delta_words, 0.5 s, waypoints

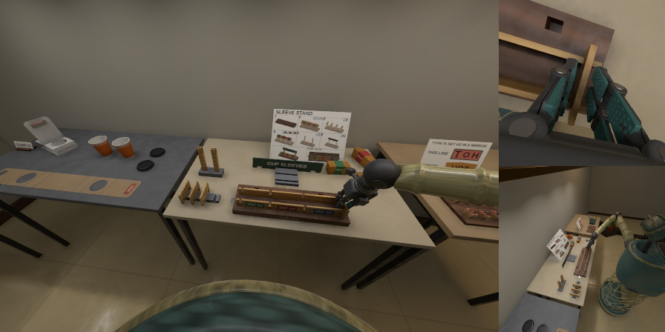R 384 555 413, 2 96 29, 99 2 -12, 23. Base. Camera 1444, 0 66 75, 100 0 0

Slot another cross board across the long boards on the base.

R left 19 up 47 away 3 tipaway 0 open 9 B500500500
